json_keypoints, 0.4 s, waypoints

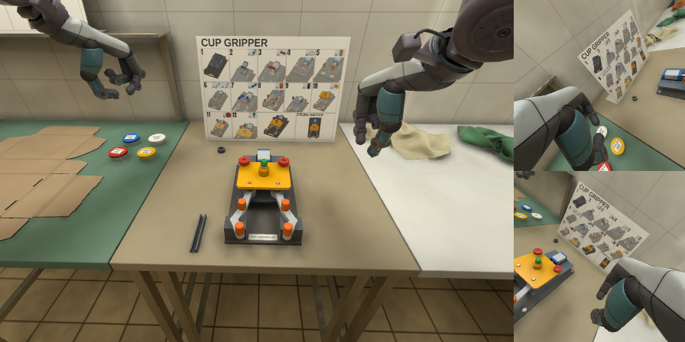R 673 -203 164, 0 0 -100, 98 17 0, 10, tips 21 37 153, 23 80 155, 9 54 93. L 823 337 195, 0 0 -100, -87 50 0, 8, tips 24 -38 133, 26 -78 136, 8 -54 93. Base. Camera 265 2 392, 80 2 -60, 2 -100 0
{"right": {"points": [672.6, -202.9, 283.6, 658.3, -205.9, 163.6, 688.0, -200.7, 163.7], "thumb": [21.5, 36.6, 152.8], "index": [23.4, 79.8, 154.9], "middle": [8.9, 54.4, 92.6]}, "left": {"points": [823.1, 336.6, 314.5, 811.2, 343.8, 194.5, 835.1, 330.1, 194.5], "thumb": [23.9, -38.2, 133.2], "index": [26.1, -78.1, 135.6], "middle": [8.2, -54.2, 92.9]}, "base": [0.0, 0.0, 0.000]}

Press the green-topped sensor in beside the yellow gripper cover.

{"done": true}
